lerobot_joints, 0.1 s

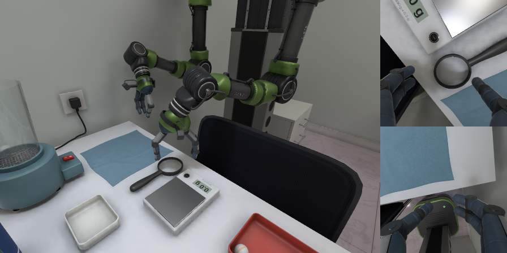R joints 11 -9 121 43 -104 100, 421 -211 848, 10 0 -99, -15 -99 -2, 33, tips 0 -26 145, 12 25 146, -12 25 146. L joints -16 2 105 15 -69 158, 509 68 816, -1 0 -100, 79 -61 0, 97, tips 0 58 145, 12 -57 146, -12 -57 146. Torso joints 609. Base. Camera 844 430 1181, -65 -59 -47, -67 74 0
{"right_j1.pos": 11.1, "right_j2.pos": -8.6, "right_j3.pos": 120.9, "right_j4.pos": 42.7, "right_j5.pos": -103.8, "right_j6.pos": 99.5, "right_grip.pos": 27, "right_thumb_x.pos": 0.0, "right_thumb_y.pos": -26.0, "right_thumb_z.pos": 145.1, "right_index_x.pos": 11.5, "right_index_y.pos": 24.6, "right_index_z.pos": 146.3, "right_middle_x.pos": -11.5, "right_middle_y.pos": 24.6, "right_middle_z.pos": 146.3, "left_j1.pos": -16.3, "left_j2.pos": 1.9, "left_j3.pos": 104.8, "left_j4.pos": 14.7, "left_j5.pos": -69.4, "left_j6.pos": 158.3, "left_grip.pos": 77, "left_thumb_x.pos": 0.0, "left_thumb_y.pos": 57.7, "left_thumb_z.pos": 145.2, "left_index_x.pos": 11.5, "left_index_y.pos": -56.5, "left_index_z.pos": 146.5, "left_middle_x.pos": -11.5, "left_middle_y.pos": -56.5, "left_middle_z.pos": 146.5, "t1.pos": 609.2, "forward.pos": 0.0, "left.pos": 0.0, "turn_left.pos": 0.0}

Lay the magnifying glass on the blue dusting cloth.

{"right_j1.pos": 11.1, "right_j2.pos": -8.6, "right_j3.pos": 120.8, "right_j4.pos": 42.7, "right_j5.pos": -103.8, "right_j6.pos": 99.5, "right_grip.pos": 26, "right_thumb_x.pos": 0.0, "right_thumb_y.pos": -26.4, "right_thumb_z.pos": 145.1, "right_index_x.pos": 11.5, "right_index_y.pos": 24.7, "right_index_z.pos": 146.2, "right_middle_x.pos": -11.5, "right_middle_y.pos": 24.7, "right_middle_z.pos": 146.2, "left_j1.pos": -16.9, "left_j2.pos": 3.3, "left_j3.pos": 101.7, "left_j4.pos": 15.3, "left_j5.pos": -67.8, "left_j6.pos": 157.0, "left_grip.pos": 77, "left_thumb_x.pos": 0.0, "left_thumb_y.pos": 57.9, "left_thumb_z.pos": 145.2, "left_index_x.pos": 11.5, "left_index_y.pos": -56.9, "left_index_z.pos": 146.6, "left_middle_x.pos": -11.5, "left_middle_y.pos": -56.9, "left_middle_z.pos": 146.6, "t1.pos": 609.2, "forward.pos": 0.0, "left.pos": 0.0, "turn_left.pos": 0.0}
